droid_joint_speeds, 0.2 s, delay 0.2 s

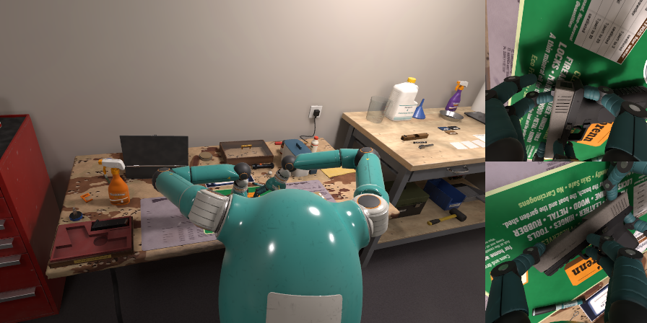R joints 111 49 -92 103 98 -52 -12, 465 10 39, -6 35 -94, 9 93 34, 62, tips 0 -41 146, 12 39 146, -12 38 147. L joints 81 56 -60 121 -108 93 113, 415 131 15, 1 1 -100, 84 54 1, 49, tips 0 30 130, 12 -49 138, -12 -23 131. Torso joints 385. Base. Camera -585 216 943, 84 -7 -54, -2 -100 9

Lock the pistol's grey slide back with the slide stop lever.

[0.00, -0.06, 0.02, -0.04, 0.01, -0.01, -0.02, 0.59, 0.000, 0.000, 0.000, 0.000, 0.000, 0.000, 0.000, 0.000, 0.000, 0.02, 0.03, -0.04, 0.07, 0.00, -0.03, -0.38, 0.70, 0.000, 0.000, 0.000, 0.000, -0.015, 0.005, 0.000, 0.000, 0.000, 0.000, 0.000, 0.000, 0.00]
